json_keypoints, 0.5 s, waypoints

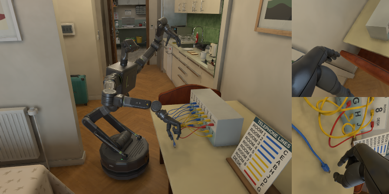R 658 -481 845, 26 -54 -80, 89 45 -1, 8, tips 15 31 124, 16 63 125, 6 44 74, -10 40 66, -22 39 59. L 400 298 1266, 0 0 -100, -100 0 0, 96, tips 15 12 123, 21 -106 124, 4 -106 125, -13 -107 122, -28 -104 102. Base. Camera 905 -1456 1557, -37 84 -40, 92 40 -2
{"right": {"points": [626.9, -416.0, 941.2, 646.0, -486.8, 845.2, 670.8, -474.4, 845.0], "thumb": [15.2, 30.9, 123.7], "index": [15.5, 63.5, 124.8], "middle": [6.1, 43.8, 73.7], "ring": [-10.4, 40.0, 65.9], "little": [-21.6, 39.5, 59.1]}, "left": {"points": [399.8, 298.4, 1386.0, 341.6, 298.4, 1266.1, 457.6, 298.4, 1265.9], "thumb": [15.0, 12.0, 123.1], "index": [21.1, -105.7, 124.2], "middle": [4.0, -106.2, 125.3], "ring": [-12.5, -106.9, 121.5], "little": [-28.1, -104.4, 102.2]}, "base": [0.0, 0.0, 0.000]}

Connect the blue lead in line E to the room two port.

{"right": {"points": [623.4, -394.9, 883.4, 645.0, -483.7, 804.2, 671.8, -472.6, 804.5], "thumb": [15.2, 28.6, 124.8], "index": [14.7, 64.0, 125.6], "middle": [6.1, 43.7, 74.4], "ring": [-9.8, 40.5, 65.7], "little": [-21.5, 39.5, 58.9]}, "left": {"points": [400.2, 298.8, 1385.8, 341.9, 298.7, 1265.9, 457.9, 298.7, 1265.6]}}
